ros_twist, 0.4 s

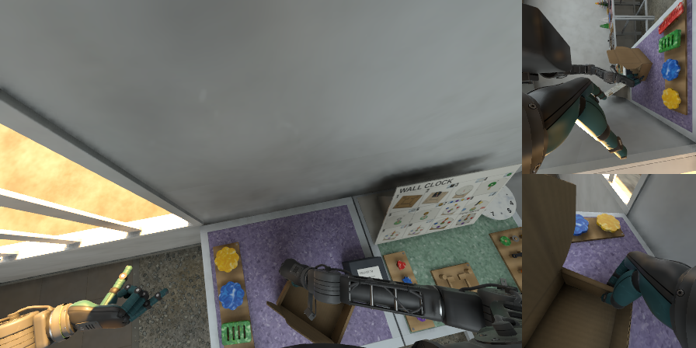R 133 -98 40, -26 -3 -97, 72 66 -22, 0, tips 15 34 124, 17 53 126, 6 44 67, -10 41 58. L 222 276 304, 63 -56 -54, 58 80 -15, 72, tips 15 12 123, 15 -106 124, 6 -43 75, -10 -40 66. Base. Head -11 69. Camera 215 -11 902, 36 -7 -93, -20 -98 0

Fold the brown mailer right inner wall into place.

right_twist: {linear: {x: 0.076, y: -0.062, z: -0.001}, angular: {x: 0.00, y: 0.00, z: -0.90}}
right_gripper: {position: 0.000}
right_thumb: {thumb_x: 0.002, thumb_y: 0.002, thumb_z: 0.001}
right_index: {index_x: 0.000, index_y: 0.000, index_z: 0.000}
right_middle: {middle_x: 0.000, middle_y: 0.003, middle_z: -0.005}
right_ring: {ring_x: 0.000, ring_y: 0.003, ring_z: -0.002}
left_twist: {linear: {x: 0.000, y: 0.000, z: 0.000}, angular: {x: 0.00, y: 0.00, z: 0.00}}
left_gripper: {position: 0.071}
left_thumb: {thumb_x: 0.000, thumb_y: 0.000, thumb_z: 0.000}
left_index: {index_x: 0.000, index_y: 0.000, index_z: 0.000}
left_middle: {middle_x: 0.000, middle_y: 0.000, middle_z: 0.000}
left_ring: {ring_x: 0.000, ring_y: 0.000, ring_z: 0.000}
cmd_vel: {linear: {x: 0.000, y: 0.000}, angular: {z: 0.000}}
head: {pan: 0.00, tilt: 0.00}
